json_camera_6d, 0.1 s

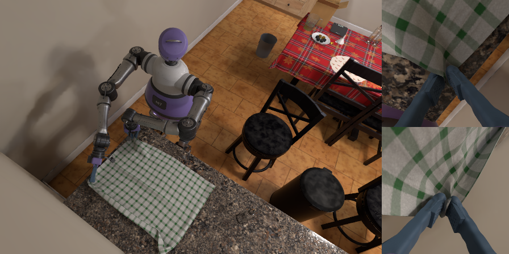R -520 276 1191, -22 98 -3, 37 5 -93, 2. L -350 54 1383, -11 53 84, -97 13 -20, 5. Camera 1249, 11 -53 -84
{"right": {"position": [-0.520, 0.276, 1.191], "rotation": [0.903, 0.212, 0.373, 0.371, 0.049, -0.927], "gripper": 0.002}, "left": {"position": [-0.350, 0.054, 1.383], "rotation": [0.213, 0.841, -0.498, -0.971, 0.126, -0.202], "gripper": 0.005}}

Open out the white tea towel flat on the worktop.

{"right": {"position": [-0.520, 0.276, 1.191], "rotation": [0.904, 0.213, 0.372, 0.370, 0.048, -0.928], "gripper": 0.000}, "left": {"position": [-0.348, 0.045, 1.369], "rotation": [0.213, 0.840, -0.498, -0.971, 0.127, -0.202], "gripper": 0.000}}
